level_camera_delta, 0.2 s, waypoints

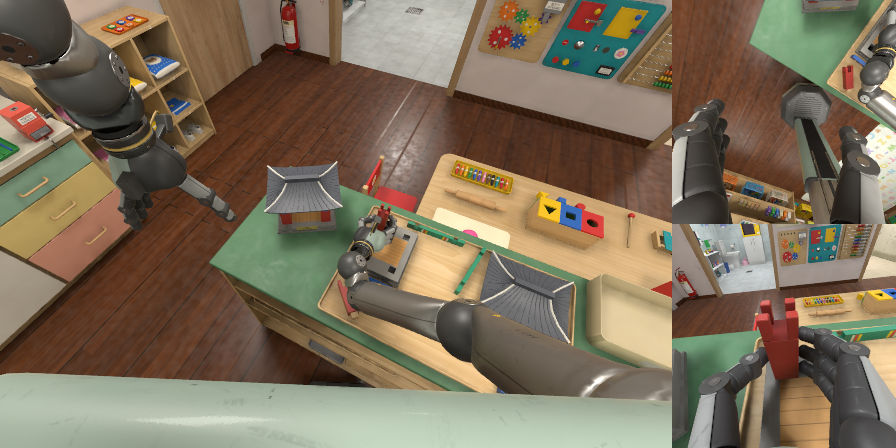R 144 755 526, 44 33 83, 88 2 -47, 30, tips 0 -25 144, 23 23 146, 0 23 147, -23 24 147. L -255 389 288, 0 100 0, 100 0 -4, 126, tips 0 76 145, 23 -74 147, 0 -74 147, -23 -74 147. Base. Head 2 55. Camera 832, 0 83 56, 100 0 0

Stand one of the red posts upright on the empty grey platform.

R499498497500500500505t500496500i500504500m500504500r500504500 L500500500500500500500 B500500500
